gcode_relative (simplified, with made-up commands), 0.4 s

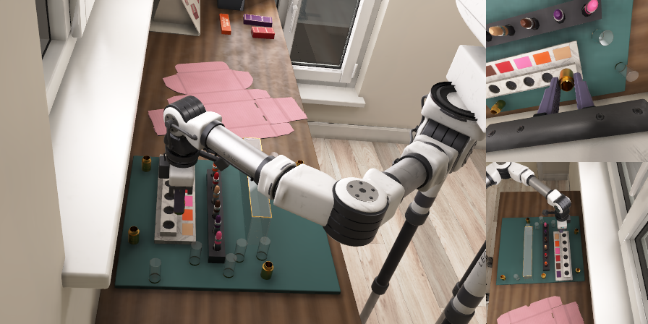R 779 18 917, 0 0 -100, -2 100 0, 23. Base. Camera 803 848 1723, -14 -76 -63, -99 7 13

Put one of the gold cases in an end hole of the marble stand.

G91 G1 X16.6 Y-7.4 Z-26.5 A0.0 B0.0 C0.0 S0.5
